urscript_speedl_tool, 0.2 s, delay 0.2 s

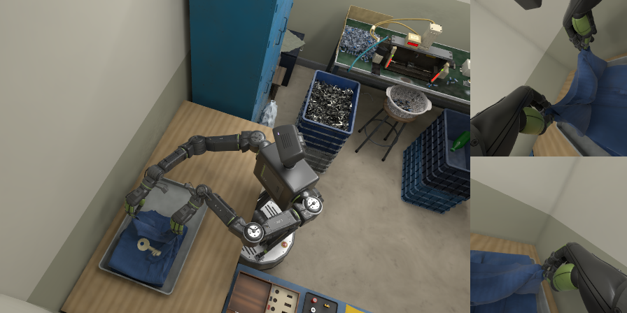R -344 1473 580, -15 88 -45, -69 -42 -59, 0, tips 15 47 122, 23 58 126, 4 54 125, -12 51 121, -28 53 109. L -138 1471 512, -14 88 -46, 76 39 52, 0, tips 16 -47 122, 21 -60 126, 4 -55 125, -13 -52 122, -28 -53 109. Base. Camera 2490, 8 84 53, 100 -9 0

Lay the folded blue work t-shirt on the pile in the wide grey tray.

speedl(in_tool([-0.027, -0.055, 0.037, 0.09, -0.06, 0.00]), a=5) # right
rq_move(255) # right
set_thumb([0.000, 0.000, 0.000]) # right
set_index([0.000, 0.000, 0.000]) # right
set_middle([0.000, 0.000, 0.000]) # right
set_ring([0.000, 0.000, 0.000]) # right
set_little([0.000, 0.000, 0.000]) # right
speedl(in_tool([0.039, 0.048, 0.038, -0.09, 0.08, 0.00]), a=5) # left
rq_move(255) # left
set_thumb([0.000, 0.000, 0.000]) # left
set_index([0.000, 0.000, 0.000]) # left
set_middle([0.000, 0.000, 0.000]) # left
set_ring([0.000, 0.000, 0.000]) # left
set_little([0.000, 0.000, 0.000]) # left
set_base([0.000, 0.000, 0.00])
